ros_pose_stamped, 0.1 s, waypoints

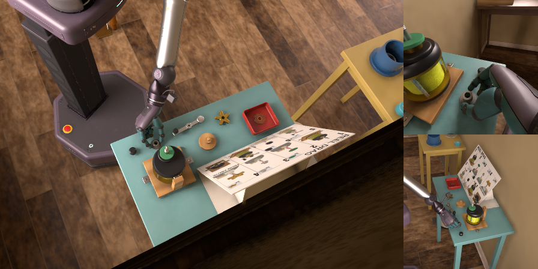R 452 -132 816, 58 -27 -77, -42 -91 0, 16, tips 15 25 124, 15 68 126, 6 43 74, -10 40 66, -21 39 60. Base. Camera 686 -430 1891, -10 36 -93, 83 55 12
pose: {position: {x: 0.4516, y: -0.1323, z: 0.8164}, orientation: {x: 0.918, y: -0.204, z: 0.333, w: 0.073}}
gripper: {position: 0.0156}
thumb: {thumb_x: 0.0149, thumb_y: 0.0251, thumb_z: 0.1244}
index: {index_x: 0.0153, index_y: 0.0682, index_z: 0.1257}
middle: {middle_x: 0.0062, middle_y: 0.0433, middle_z: 0.0742}
ring: {ring_x: -0.0099, ring_y: 0.0400, ring_z: 0.0663}
little: {little_x: -0.0211, little_y: 0.0390, little_z: 0.0599}
base: {forward: 0.0000, left: 0.0000, turn_left: 0.000}

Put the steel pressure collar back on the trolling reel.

pose: {position: {x: 0.4509, y: -0.1324, z: 0.8166}, orientation: {x: 0.919, y: -0.200, z: 0.333, w: 0.073}}
gripper: {position: 0.0058}
thumb: {thumb_x: 0.0154, thumb_y: 0.0319, thumb_z: 0.1234}
index: {index_x: 0.0158, index_y: 0.0609, index_z: 0.1247}
middle: {middle_x: 0.0061, middle_y: 0.0434, middle_z: 0.0727}
ring: {ring_x: -0.0100, ring_y: 0.0400, ring_z: 0.0655}
little: {little_x: -0.0211, little_y: 0.0390, little_z: 0.0589}
base: {forward: 0.0002, left: 0.0001, turn_left: 0.000}
